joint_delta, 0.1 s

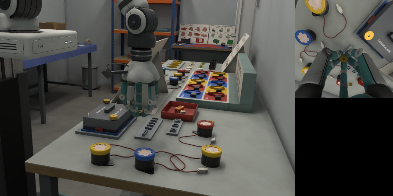R joints 16 36 110 0 33 -90, 541 -133 899, 1 -1 -100, 26 97 0, 19, tips 0 -18 146, 17 -6 145, 10 15 146, -11 14 146, -17 -6 145. Torso joints 734. Base. Camera 758 -904 1168, -24 93 -28, 97 26 4

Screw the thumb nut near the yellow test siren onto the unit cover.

R513420615496471256485t500510495i488505493m493488493r507490494l511503494
